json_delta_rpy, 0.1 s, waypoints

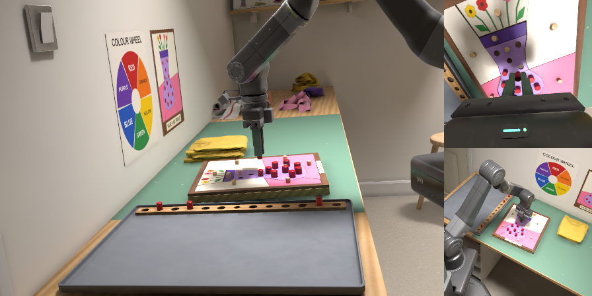R 476 -357 89, 0 1 -100, -42 -91 -1, 13. Base. Camera 733 960 420, -11 -97 -23, -98 14 -10

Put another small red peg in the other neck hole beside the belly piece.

{"arm": {"position": {"x": -1.4, "y": -7.7, "z": -26.8}, "rotation": {"roll": -0.3, "pitch": 0.0, "yaw": -0.1}, "grip": 0.07}, "base": {"forward": 0.1, "left": 0.4, "turn_left": 0.0}}
